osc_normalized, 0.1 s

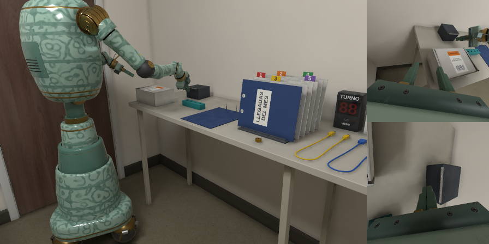R 632 -292 71, 65 13 -75, 74 14 66, 0. L 488 72 167, 62 -53 -58, -59 -80 12, 45. Base. Camera -737 -1375 437, 73 60 -32, 63 -78 -5

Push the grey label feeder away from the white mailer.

[-0.072, -0.046, 0.079, 0.000, 0.000, 0.000, 0.91, 0.000, 0.000, 0.000, 0.000, 0.000, 0.000, 0.18, 0.000, 0.000, 0.000]
